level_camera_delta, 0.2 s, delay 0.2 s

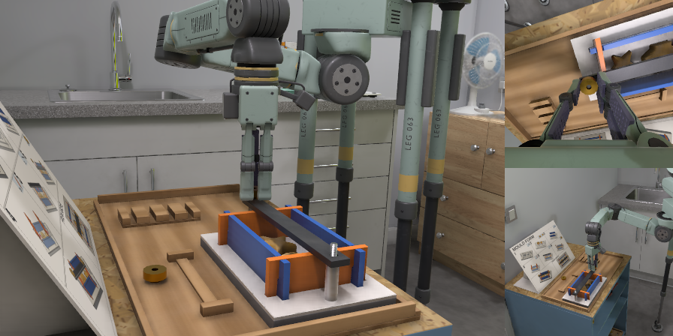R 7 196 753, 0 100 -1, 12 -1 -99, 27. Base. Camera 1095, 0 22 98, 100 -2 0

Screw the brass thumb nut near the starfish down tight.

R500500500501595500491 B500500500
